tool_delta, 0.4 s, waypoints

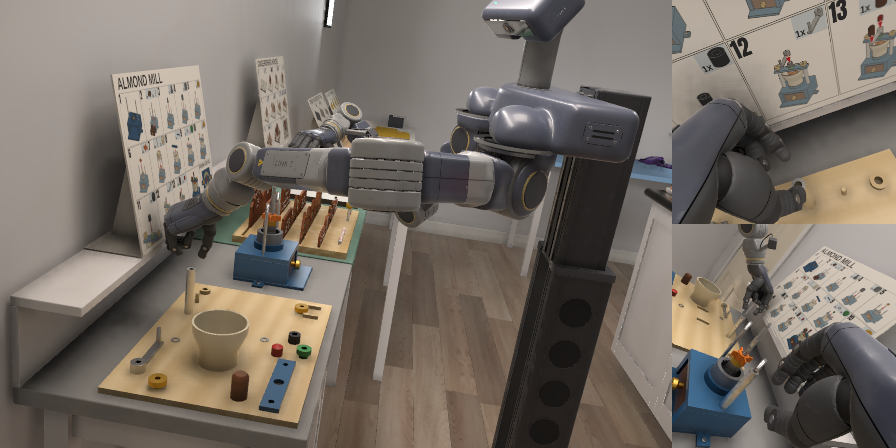R -31 333 1505, -27 85 -45, -39 -53 -75, 20, tips 15 30 124, 21 64 125, 4 64 125, -12 65 122, -28 67 109. L -216 412 1080, 1 94 34, 100 0 -3, 15, tips 15 -26 125, 15 -68 126, 6 -43 74, -10 -40 66, -21 -39 59. Base. Camera 549, 4 29 96, 99 -13 0

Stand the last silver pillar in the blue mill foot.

R500500500500500500501t500500500i500500499m500501499r500500500l500501500 L483501539501500500500t500500500i500500500m500500500r500500500l500500500 B500500500
